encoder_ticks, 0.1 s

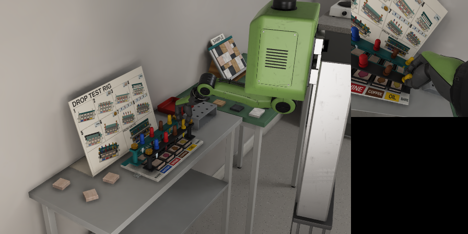R joints -10 20 112 -70 34, 426 -290 107, 0 0 -100, 91 -42 0, 7, tips 15 34 124, 24 57 126, 6 55 125, -10 40 60. Torso joints 925. Base. Camera -75 1200 972, 30 -83 -47, -94 -34 0
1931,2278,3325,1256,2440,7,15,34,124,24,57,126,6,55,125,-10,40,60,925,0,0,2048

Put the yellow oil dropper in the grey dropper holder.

1945,2289,3380,1181,2462,0,16,43,122,22,50,124,6,52,124,-10,41,58,925,0,0,2048
